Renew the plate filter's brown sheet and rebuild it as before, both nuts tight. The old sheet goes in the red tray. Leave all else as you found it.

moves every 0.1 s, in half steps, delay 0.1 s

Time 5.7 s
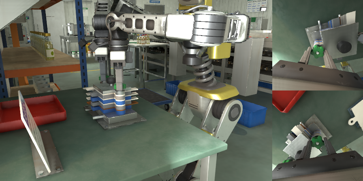C515 R467551479500600500490500599041e467469546 L485550444500600500490500600041e544501404

R498500500500394500500 L498502500500392500500
R498500500502394500500 L498502500500392500500
R498500498502392500500 L498502500500392500500
R498500498500392500500e496512499 L500502500500394500500e500494500
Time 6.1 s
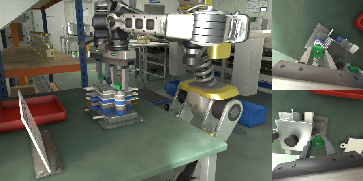C515 R467551479500600500415500552041e464475548 L485550445500600500414500552041e544501404

R498500498500392502500e493518505 L500502498500394500500
R498500498500394502500 L500502498500392500500
R500500498500394502500 L500502498500392500500
R500500498500392502500 L500502498500392500500
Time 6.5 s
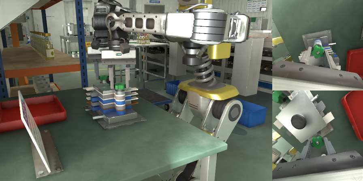C515 R466551479500600500401500483041e463478549 L485550445500600500401500483041e544500404

R500500498500392500500 L500502498500392500500e500498500
R500500498500392500500 L500502498500394500500
R500500498500392500500 L500502498500394500500
R500500498500394500500 L502502498500392500500e500496500
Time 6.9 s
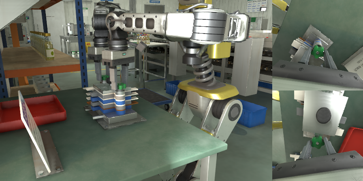C515 R466551479500600500454500411041e461483550 L485550444500600500454500411041e544500404

R500500498500394500500 L502502498500392500500
R500500498500392500500 L502502498500392500500
R500500498500392500500 L502502500500392498500e500496502
R500500500500394500500e500510500 L502502500500394498500
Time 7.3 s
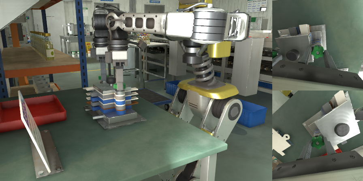C515 R466550479500600500534500406041e460487550 L484550444500600500534500406041e544499404

R500500500500394500500 L502502500500394500500
R500500500500392500500 L502502500500392500500
R500500500500400500500 L502502500502400500500
R500500500500438500500e500500500 L502502500502438500500
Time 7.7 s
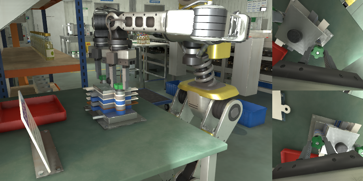C515 R466550479500600500587500451041e460488550 L485550444500600499588500452041e544498404

R500500500500478500511 L502502500502478500511
R500500500500498500500 L502502500500498500500
R500500500500510500500 L502502502500512500500
R500500500500552500500 L500498502502552500500
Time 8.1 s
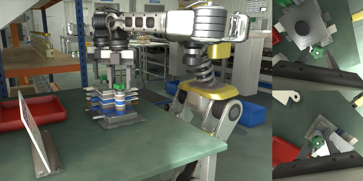C515 R466550479500600500597500476052e460488550 L485551444500600499597500476052e544498404

R500500500500594500500 L498498500502594500500
R502500500500612500500 L498500498500614500500e500500500
R500500500500616500500 L500500500500616500500
R500500500500618500500e504482499 L500500500500616500500
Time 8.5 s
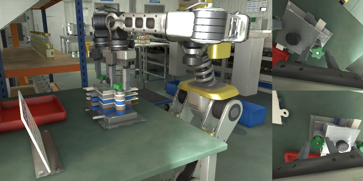C515 R467550479500600500559500419052e460486550 L485550444500600500558500419052e544499404

R500500500500618500500 L500500500500618500500
R500500500498616500500 L500500500500618500500
R500500500498616500500 L500500500500616500500e500500500
R500500500500616500500 L500500500500616500500
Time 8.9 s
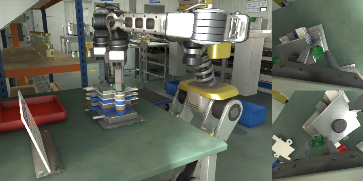C515 R466550479500600500484500401052e461484550 L485550444500600500484500401052e544500404

R500500500500616500500e507480495 L500500500500616500500
R500500500500616500500 L500500500500616500500
R502500500500616500500 L500500500500616500500e500498500
R500500500500618500500 L500500500500618500500
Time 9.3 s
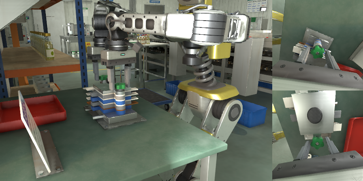C515 R466550479500600500413500450052e462480549 L485550444500600500413500450052e544501404

R500500500498618500500 L500500500500618500500
R500500500500616500500e509478496 L500500500500616500500e500500500
R500500500500616500500 L500500500500616500500
R500498500500616500500 L500500500500616500500
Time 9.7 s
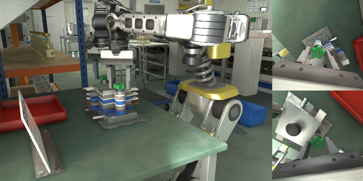C515 R466550479500600500411500547052e464475548 L485550444500600500411500546052e544501404

R500500500500616500500 L500500500500616500500
R500500500500616500500e514474492 L500500500500616500500e502498498
R500500500500616500500 L500500500502616500500
R500500500500616500500 L500500500502618500500
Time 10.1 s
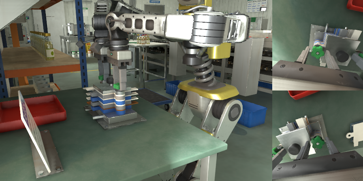C515 R466550479500600500481500598052e467470546 L485550444500600500480500598052e544501404

R500500500500608500500 L500500500500610500500e500498500
R500500500500568500500 L500500500500566502500
R502500500500524500500 L500500500500522502500
L500500500500504500500
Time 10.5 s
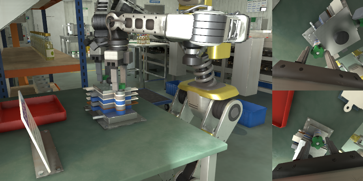C515 R466550479500600500541500591052e468467545 L485550444500600500541500591052e544501404

hold
R500500500500498500477 L500500500500498500477
hold
R498500500500490500500 L500500500500490500500
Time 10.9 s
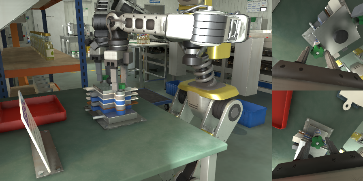C515 R467550479500600500543500590041e468467545 L485550444500600500542500591041e544501404

R500500500500448500500 L500500502500450500500
R500500500500406500500 L500500502500406500500
R500500500500388500500e491516506 L500500500500386500500e500496500
R500500500500384500500 L500500500500382500500
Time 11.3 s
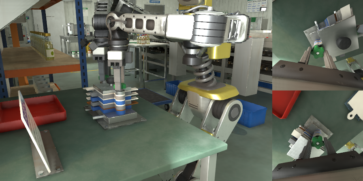C515 R467550479500600500495500600041e466470547 L485550444500600500495500600041e544501404

R498500500500382500500 L500500500500384500500
R498500500500382500500 L500500500500384500500
R498500500500384500500e493514507 L500500500500382500500e500494500
R498500500500384502500 L500500500500382500500
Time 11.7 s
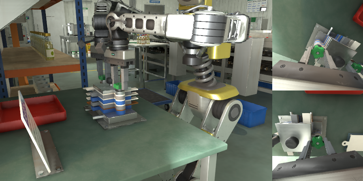C515 R467550479500600500426500567041e464474548 L485550444500600500426500568041e544501404

R498500500500384502500 L500500500500384500500
R498500498500384502500e495512505 L498500500500384500500e500496500
R498500498500382502500e491522502 L498500500500382500500
R498500498500382502500 L500500500500382500500
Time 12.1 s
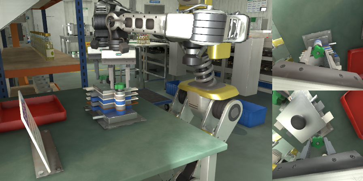C515 R467550479500600500401500485041e463477549 L485550444500600500401500485041e544500404

R498500498500384502500 L500500498500384500500
R498500498500384502500 L500500498500384500500
R500500498500384502500e498510502 L500500498500382500500e502496498
R500500498500382502500 L500500498500382500500
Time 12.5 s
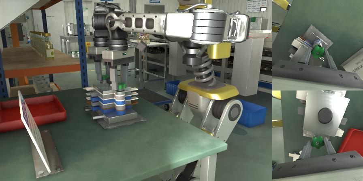C515 R466550479500600500450500414041e461483550 L485550445500600500450500414041e544500404

R500500498500382500500 L500500498500384500500
R500498498500384500500 L500500498500384500500e502496498
R500498498500384500500 L500500498500382500500
R500498498500382500500 L502500498500382500500
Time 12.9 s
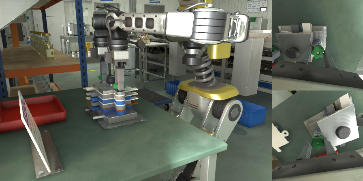C515 R466550479500600500546500411041e460486550 L485550444500600500546500411041e544499404

R502498498500382500500e500508500 L502500498500384500500e498494498
R502498500500392500500 L502500500500392500500
R502500500500434500500 L502500500500432500500
R502500500500476500511 L502500500500476500511
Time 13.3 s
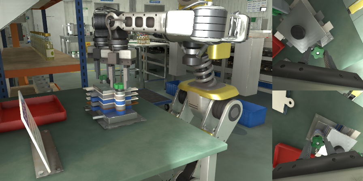C515 R466550479500600500594500467041e460488550 L485550444500600500594500467041e544498404

R500500500500496500500 L502500500500498500500
R500500500500510500500 L500500500500512500500
R500500500500552500500 L500500500500552500500
R500500500500594500500 L500500500500594500500
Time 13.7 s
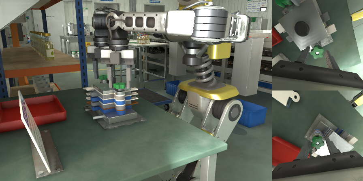C515 R466550479500600500597500474052e460488551 L485550444500600500597500474052e545498404

R500500500500614500500e504484499 L500500500500614500500e498498498
R500500500500616500500 L500500500500616500500
R500500500500616500500 L500500500500616500500
R500500500500618500500 L500500500500616500500
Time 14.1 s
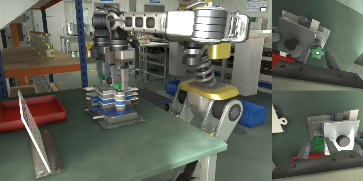C515 R466550479500600500549500413052e460486550 L485550444500600500549500413052e544499404

R500500500498618500500e504482499 L500500500500616500500e500498500
R500500500498616500500 L500500500500618500500
R500500500500616500500 L500500500500618502500
R500500500500616500500 L500500500500616500500
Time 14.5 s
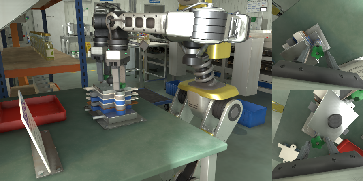C515 R467550479500600500453500412052e461482550 L485550444500600500453500412052e544500404

R500500500500616500500e507482497 L500500500500616500500e498498502
R500500500498616500500 L500500502500616500500
R500498500498616500500 L500500500500616500500
R500500500500616500500e507480495 L500500500500618500500
